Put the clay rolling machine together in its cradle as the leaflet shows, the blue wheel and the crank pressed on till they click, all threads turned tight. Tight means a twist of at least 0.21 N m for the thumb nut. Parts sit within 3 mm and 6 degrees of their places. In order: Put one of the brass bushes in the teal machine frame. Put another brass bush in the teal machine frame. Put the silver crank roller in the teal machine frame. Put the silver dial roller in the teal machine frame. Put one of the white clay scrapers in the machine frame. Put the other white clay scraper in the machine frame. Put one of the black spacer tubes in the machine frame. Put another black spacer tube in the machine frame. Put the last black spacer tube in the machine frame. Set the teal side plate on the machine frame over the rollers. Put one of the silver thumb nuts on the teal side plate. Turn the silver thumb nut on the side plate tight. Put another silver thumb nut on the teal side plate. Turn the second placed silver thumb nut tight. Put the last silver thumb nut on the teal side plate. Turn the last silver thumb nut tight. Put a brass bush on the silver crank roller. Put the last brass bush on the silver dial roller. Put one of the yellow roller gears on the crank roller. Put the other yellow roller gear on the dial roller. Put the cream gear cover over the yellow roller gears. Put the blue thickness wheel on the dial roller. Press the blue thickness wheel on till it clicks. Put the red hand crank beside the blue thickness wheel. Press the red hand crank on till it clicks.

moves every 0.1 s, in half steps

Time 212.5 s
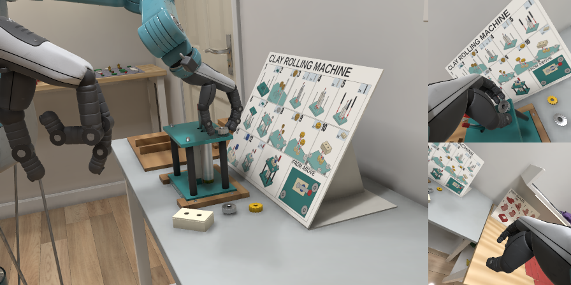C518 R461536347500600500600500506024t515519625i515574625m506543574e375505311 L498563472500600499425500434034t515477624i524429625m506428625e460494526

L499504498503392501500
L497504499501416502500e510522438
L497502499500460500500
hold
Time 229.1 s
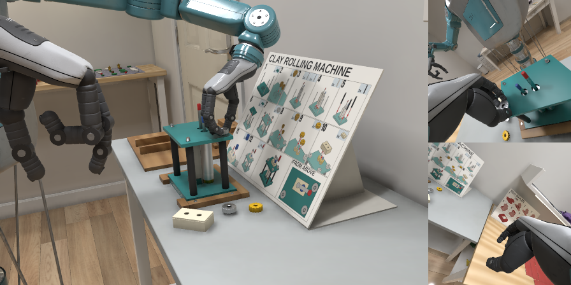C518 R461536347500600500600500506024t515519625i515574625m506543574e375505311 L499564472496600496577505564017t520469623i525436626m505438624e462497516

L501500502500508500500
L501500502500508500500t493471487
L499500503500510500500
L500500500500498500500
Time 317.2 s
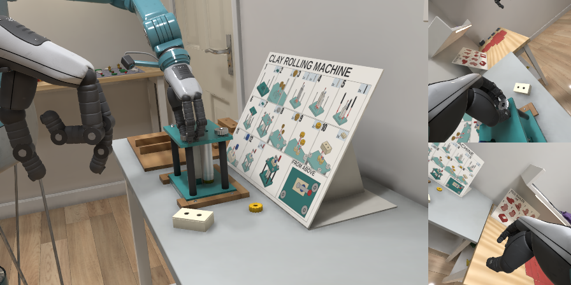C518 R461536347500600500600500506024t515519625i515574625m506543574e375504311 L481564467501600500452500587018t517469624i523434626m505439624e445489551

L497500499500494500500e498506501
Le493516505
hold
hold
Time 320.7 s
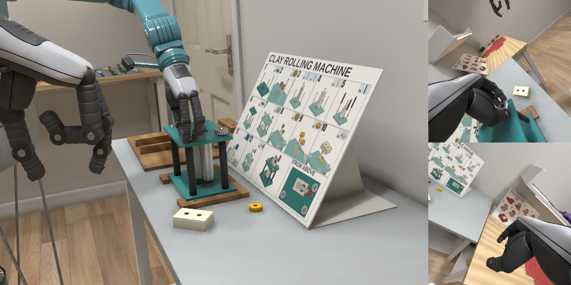C518 R461536347500600500600500506024t515519625i515574625m506543574e375505311 L481564467502600495457506590018t518469623i525436625m505436625e444489552

L500500500500522500500t499477491i497514495
L500500500500524500500t498474489i497516494m501512494
L500500500500524500500t498471487i497518493m500514494
L500500500500522500500t497471487m500513494
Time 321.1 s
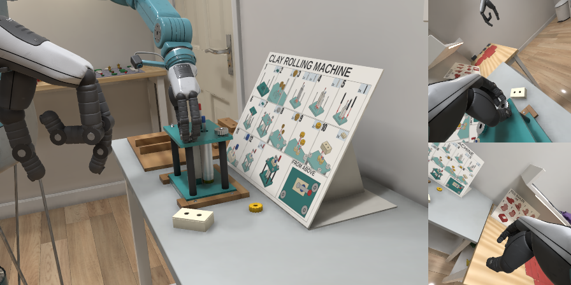C518 R461536347500600500600500506024t515519625i515574625m506543574e375505311 L481564467501600494472506596017t520469623i523435625m505437624e445487551

L500498500500522500500
L498498501500518500500t494471488
L497498499500512500500e503498497
L497498499500510500500
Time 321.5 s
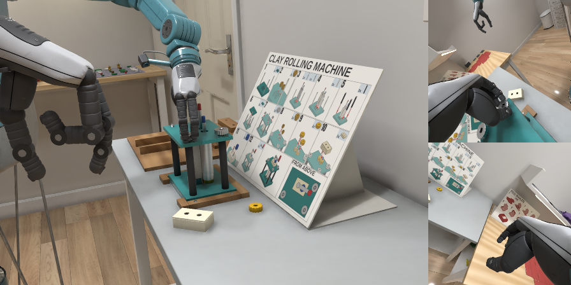C518 R461536347500600500600500506024t515519625i515574625m506543574e375504311 L481564467500600494483506598017t522468623i523434625m505438624e446488550

L497498499499510498500t492472488i499520493
L497498499499510498500
L497498499500510500500
L497498499500508500500t490472488i497519494
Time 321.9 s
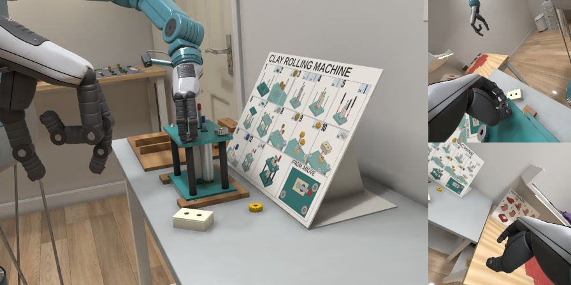C518 R461536347500600500600500506024t515519625i515574625m506543574e375504311 L481564467500600494489506599017t522468623i525435625m505438624e446489549

L497498499500508500500
L497498499500510500500
L497498499500510500500
L500500500500498500500t490472487i496518493
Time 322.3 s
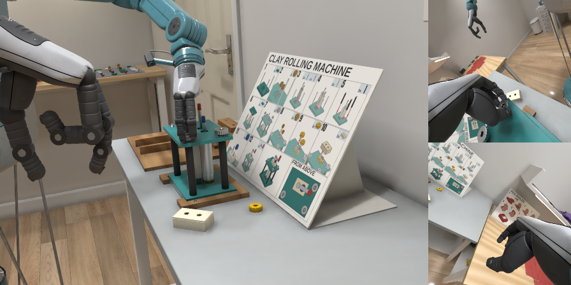C518 R461536347500600500600500506024t515519625i515574625m506543574e375504311 L481564467500600494494506600017t521468623i526435626m505438624e447489549

hold
hold
hold
Lt490471487m501512495
Lt494476491i497514495m500510496
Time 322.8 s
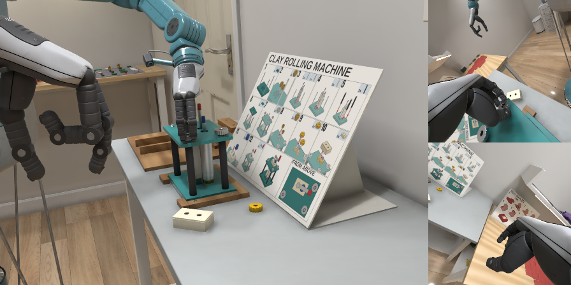C518 R461536347500600500600500506024t515519625i515574625m506543574e375504311 L481564467500600494491506599017t519469623i525435625m505437624e447489549

L500500500500490500500t496491497i499506498m500504498
L498500501500476500500t500501500i501500500m499500500
L498500501500470500500i500499500m500499500
L497500499500472500500t500501500i500499500m500498500
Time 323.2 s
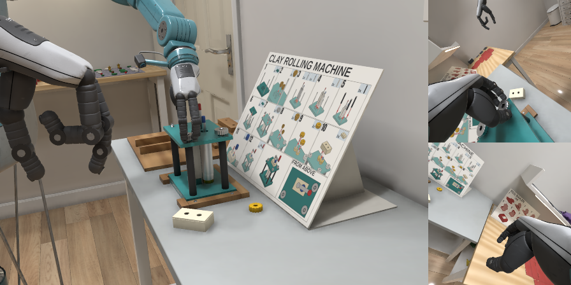C518 R461536347500600500600500506024t515519625i515574625m506543574e375504311 L481564467501600494477506597021t519471624i526434626m504436625e446487550

L497500499500482500500t500502500i499498500m500498500
Lt500505500i500495500m500495500
L500500500500498500500t498506500i499495500m501493500
Li499497500m502495501
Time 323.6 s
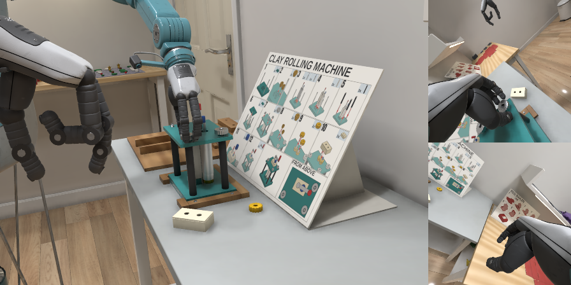C518 R461536347500600500600500506024t515519625i515574625m506543574e375504311 L481564467502600494469506595030t518475624i525429626m505430625e445486551

Lt497502501
Lm501500500
hold
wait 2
L500496500
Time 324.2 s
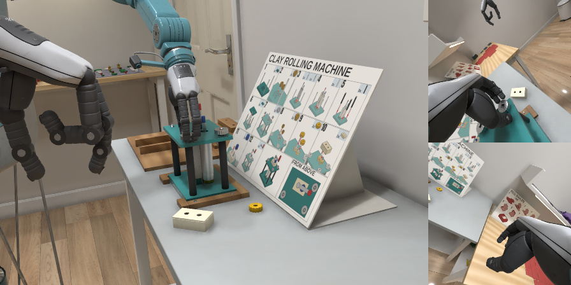C518 R461536347500600500600500506024t515519625i515574625m506543574e375504311 L481564467502600494469506595034t515477625i524428626m507429625e445487551

L500478500e499484503
L501454502
L504430511
L510418526
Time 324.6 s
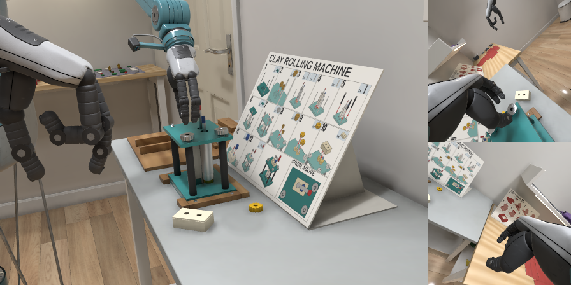C518 R461536347500600500600500506024t515519625i515574625m506543574e375504311 L481552468502600494468506595034t515477625i524428626m507429625e443482553

L523434555
L534464581
L539494596
L539516601
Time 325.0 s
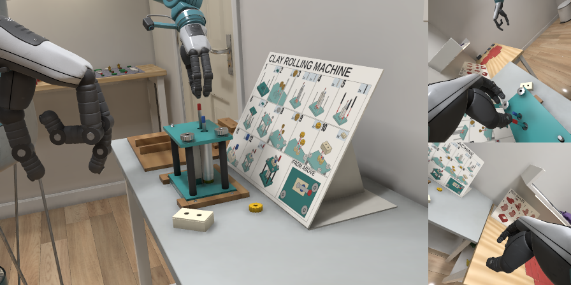C518 R461536347500600500600500506024t515519625i515574625m506543574e375504311 L489546486501600494468506595034t515477625i524428626m507429625e435481561

L539528601
L540530598e485508510
L538528593e491506505
L534526583e498508501
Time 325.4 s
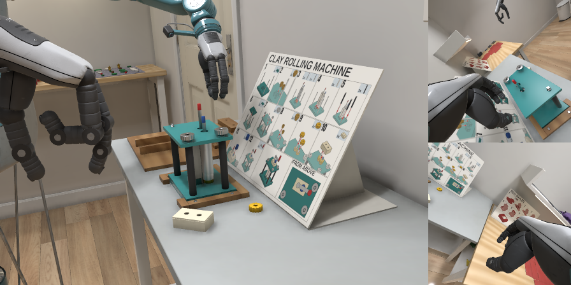C518 R461536347500600500600500506024t515519625i515574625m506543574e375504311 L497552507501600494468506595034t515477625i524428626m507429625e431483563

L522528558
L512530532
L505520513
hold
